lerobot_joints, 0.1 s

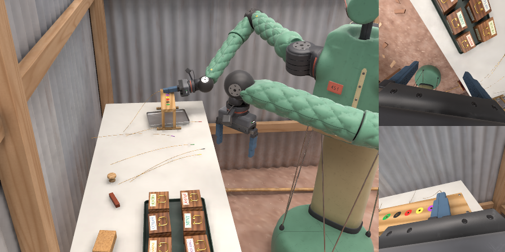R joints 78 129 -114 130 -32 -51 122, 342 -837 927, 70 -70 -14, -71 -71 0, 0. L joints 94 15 -80 88 -87 101 -107, 782 -115 1092, 0 0 -100, 0 -100 0, 110. Torso joints 617. Camera 1665 442 1740, -67 -56 -49, -65 76 0
{"right_j1.pos": 78.4, "right_j2.pos": 128.9, "right_j3.pos": -113.6, "right_j4.pos": 130.5, "right_j5.pos": -31.7, "right_j6.pos": -51.1, "right_j7.pos": 122.0, "right_grip.pos": 0, "left_j1.pos": 93.8, "left_j2.pos": 15.2, "left_j3.pos": -80.1, "left_j4.pos": 87.9, "left_j5.pos": -86.8, "left_j6.pos": 100.8, "left_j7.pos": -106.7, "left_grip.pos": 100, "t1.pos": 616.6}

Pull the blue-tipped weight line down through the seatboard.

{"right_j1.pos": 78.4, "right_j2.pos": 129.0, "right_j3.pos": -113.7, "right_j4.pos": 130.5, "right_j5.pos": -31.7, "right_j6.pos": -51.1, "right_j7.pos": 122.0, "right_grip.pos": 11, "left_j1.pos": 93.8, "left_j2.pos": 15.2, "left_j3.pos": -80.1, "left_j4.pos": 87.9, "left_j5.pos": -86.8, "left_j6.pos": 100.8, "left_j7.pos": -106.7, "left_grip.pos": 100, "t1.pos": 616.7}
